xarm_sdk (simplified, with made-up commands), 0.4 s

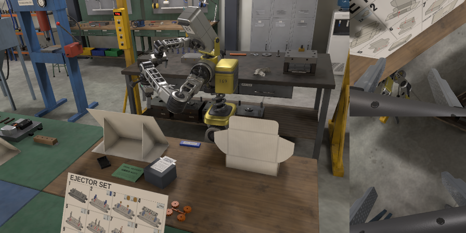R 507 -246 271, 31 -36 -88, -75 -66 0, 110. L 300 356 278, 15 -5 -99, 66 -74 14, 73. Base. Camera -434 1646 939, 36 -81 -46, -93 -37 -8
right.set_servo_cartesian([507.2, -245.6, 270.7, 179.9, -28.5, -49.0])
right.set_gripper_position(850)
left.set_servo_cartesian([300.4, 356.5, 277.8, 172.0, -4.8, 42.7])
left.set_gripper_position(560)
base.move(0.0, 0.0, 0.0)

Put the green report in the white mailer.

right.set_servo_cartesian([507.3, -245.5, 270.7, 179.9, -28.6, -49.0])
left.set_servo_cartesian([305.1, 422.6, 309.7, 167.2, -4.1, 66.7])
left.set_gripper_position(661)
base.move(-0.2, -0.1, 0.0)
